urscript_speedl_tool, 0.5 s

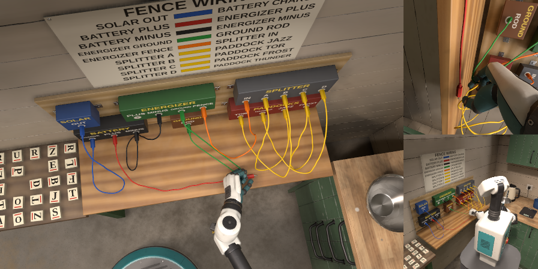R 155 1260 199, 71 54 45, -51 -3 86, 12, tips 16 28 124, 15 66 126, 6 44 74, -10 40 66, -21 39 59. Base. Camera 1293, 0 96 27, 100 0 0

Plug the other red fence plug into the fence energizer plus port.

speedl(in_tool([0.024, 0.011, -0.059, 0.01, 0.02, -0.08]), a=5)
rq_move(203)
set_thumb([-0.002, -0.014, 0.001])
set_index([0.000, 0.018, -0.002])
set_middle([0.000, -0.002, 0.001])
set_ring([0.000, 0.000, 0.000])
set_little([0.000, 0.000, 0.000])
set_base([0.000, 0.000, -0.002])
